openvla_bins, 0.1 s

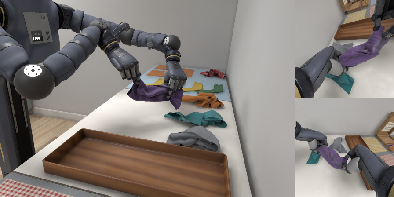R -46 -65 808, 27 80 53, 63 27 -73, 0, tips 16 41 123, 16 56 125, 7 45 63, -10 43 56, -22 42 51. L 78 -15 872, -23 94 27, -33 -33 88, 1, tips 15 -37 124, 16 -60 125, 6 -45 62, -10 -43 56, -22 -42 51. Base. Camera 401, 4 -94 -34

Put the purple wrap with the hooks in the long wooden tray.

129 128 129 128 129 128 0 128 128 128 128 128 128 128 128 128 128 128 128 128 128 128 129 128 128 128 129 129 0 128 128 128 128 128 128 128 128 128 128 128 128 128 128 128 128 128 128
